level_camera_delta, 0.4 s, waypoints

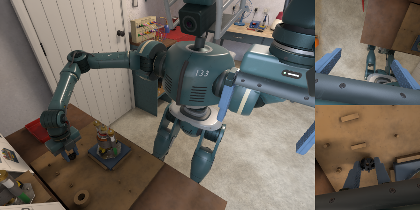R -354 597 419, 0 100 0, 59 0 81, 30. L 169 192 191, 0 100 0, -82 0 57, 110. Base. Camera 640, 1 61 79, 100 -1 0

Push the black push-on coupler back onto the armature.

R502355500500500500489 L500500500 B500500500
